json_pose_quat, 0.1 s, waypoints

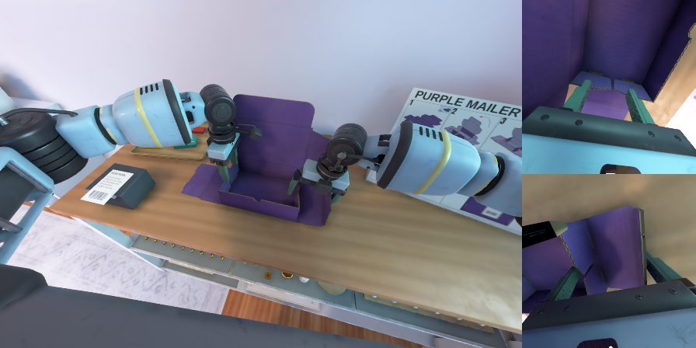R 523 -98 34, 2 17 -99, -13 -98 -17, 110. L 564 154 79, 2 0 -100, -99 12 -2, 64. Base. Head 8 48. Camera 203 8 472, 66 9 -74, 13 -99 0
{"right": {"position": [0.523, -0.098, 0.034], "rotation": [0.086, -0.994, 0.066, -0.007], "gripper": 0.110}, "left": {"position": [0.564, 0.154, 0.079], "rotation": [0.007, -0.665, 0.747, -0.006], "gripper": 0.064}, "base": [0.000, 0.000, 0.000], "head": [0.132, 0.839]}

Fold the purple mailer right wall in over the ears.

{"right": {"position": [0.526, -0.086, 0.043], "rotation": [0.096, -0.993, 0.064, -0.007]}, "left": {"position": [0.560, 0.156, 0.063], "rotation": [-0.001, -0.663, 0.748, 0.003], "gripper": 0.065}, "base": [-0.001, 0.000, 0.000]}
